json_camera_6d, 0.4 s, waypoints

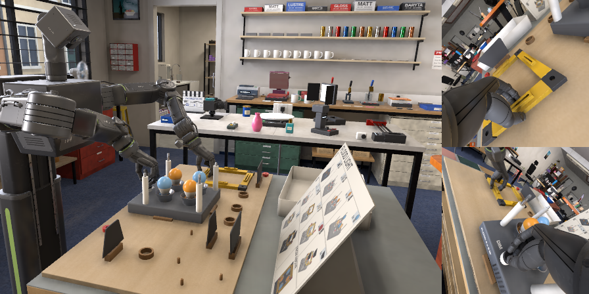R -240 114 1086, -3 97 26, 96 -5 29, 3, tips 13 31 104, 20 47 105, 5 47 105, -8 34 55, -18 33 50. L -63 108 1343, -3 97 26, -97 -9 24, 20, tips 13 -24 105, 20 -57 105, 5 -57 105, -9 -36 47, -18 -35 43. Base. Camera 476, 3 -97 -26
{"right": {"position": [-0.240, 0.114, 1.086], "rotation": [-0.288, -0.255, 0.923, 0.957, -0.048, 0.285], "gripper": 0.003, "thumb": [0.013, 0.031, 0.104], "index": [0.020, 0.047, 0.105], "middle": [0.005, 0.047, 0.105], "ring": [-0.008, 0.034, 0.055], "little": [-0.018, 0.033, 0.050]}, "left": {"position": [-0.063, 0.108, 1.343], "rotation": [-0.260, 0.241, -0.935, -0.965, -0.093, 0.244], "gripper": 0.020, "thumb": [0.013, -0.024, 0.105], "index": [0.020, -0.057, 0.105], "middle": [0.005, -0.057, 0.105], "ring": [-0.009, -0.036, 0.047], "little": [-0.018, -0.035, 0.043]}, "base": [0.000, 0.000, 0.000]}

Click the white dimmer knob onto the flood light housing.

{"right": {"position": [-0.240, 0.127, 1.090], "rotation": [-0.288, -0.255, 0.923, 0.957, -0.047, 0.286], "gripper": 0.000, "thumb": [0.013, 0.038, 0.102], "index": [0.019, 0.045, 0.104], "middle": [0.005, 0.044, 0.104], "ring": [-0.008, 0.034, 0.055], "little": [-0.017, 0.033, 0.049]}, "left": {"position": [-0.062, 0.109, 1.344], "rotation": [-0.260, 0.242, -0.935, -0.965, -0.092, 0.245], "gripper": 0.006, "thumb": [0.014, -0.052, 0.094], "index": [0.018, -0.044, 0.102], "middle": [0.005, -0.044, 0.100], "ring": [-0.009, -0.035, 0.047], "little": [-0.018, -0.035, 0.043]}, "base": [0.000, 0.000, 0.000]}
